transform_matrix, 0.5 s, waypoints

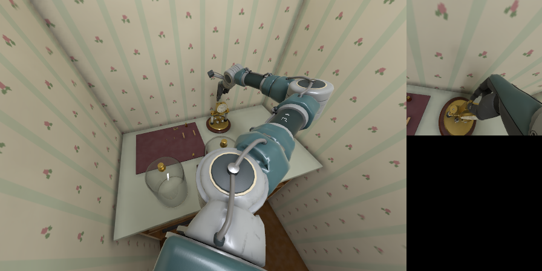R 200 -783 234, 18 6 -98, 27 -96 0, 0, tips 15 36 124, 16 56 125, 7 45 64, -10 42 58, -22 41 52. Base. Head -73 49. Camera 73 -82 701, 20 -63 -75, -95 -30 0
matrix: 0.946 0.269 0.183 0.200 0.263 -0.963 0.056 -0.783 0.192 -0.005 -0.981 0.234; gripper: 0.000; thumb: 0.015 0.036 0.124; index: 0.016 0.056 0.125; middle: 0.007 0.045 0.064; ring: -0.010 0.042 0.058; little: -0.022 0.041 0.052
base: 0.000 0.000 0.000
head: -1.266 0.850

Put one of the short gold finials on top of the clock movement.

matrix: 0.945 0.269 0.184 0.199 0.258 -0.963 0.084 -0.784 0.200 -0.032 -0.979 0.225; thumb: 0.016 0.043 0.122; index: 0.017 0.049 0.123; little: -0.021 0.041 0.052
base: 0.000 0.000 -0.001
head: -1.259 0.849
